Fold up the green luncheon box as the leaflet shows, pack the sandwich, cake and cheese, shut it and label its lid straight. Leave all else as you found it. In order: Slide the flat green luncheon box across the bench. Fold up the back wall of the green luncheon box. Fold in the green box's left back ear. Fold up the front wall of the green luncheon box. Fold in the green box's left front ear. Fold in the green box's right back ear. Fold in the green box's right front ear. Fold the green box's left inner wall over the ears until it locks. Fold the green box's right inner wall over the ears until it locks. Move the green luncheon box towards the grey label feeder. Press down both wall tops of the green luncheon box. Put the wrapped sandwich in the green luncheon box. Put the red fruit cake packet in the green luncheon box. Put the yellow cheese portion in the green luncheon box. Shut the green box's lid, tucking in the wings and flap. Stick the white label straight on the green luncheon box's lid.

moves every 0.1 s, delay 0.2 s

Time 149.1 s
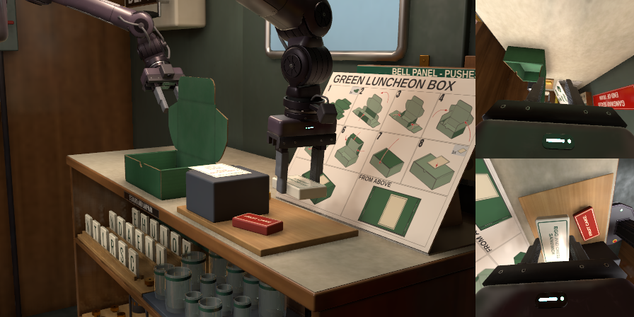C510 R525561501496599510409500459055e471459455 L457540638536572440586500552043e365458647

R460490529500516501500 L498500500
R456496532500518501500
R456498533500519500500
R456499532500519500500
R457500533501519501500e505502511
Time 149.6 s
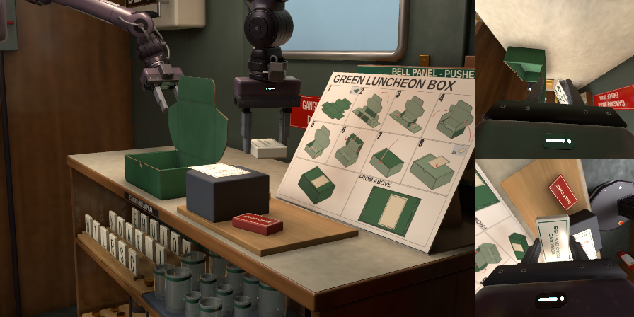C510 R511546511498599510402500479055e468455448 L457540638536572440586500552043e365458647

R458501534501519501500
R461502537500519500500
R464503540500519500500
R468505543500519501500
R472507545500519501500e509510547
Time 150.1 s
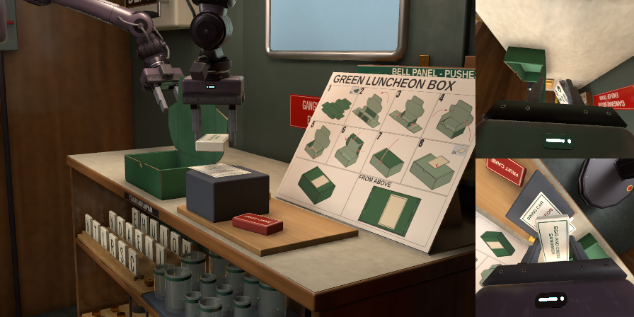C510 R488546530502599510401501515055e471458455 L457540638536572441586500552043e365458647

R474508546501519500500e507502552
R475508546501518500500e503502555
R476507546500518500500e499505555
R476507546500519500500e495500557
R477507545500518500500e490502555
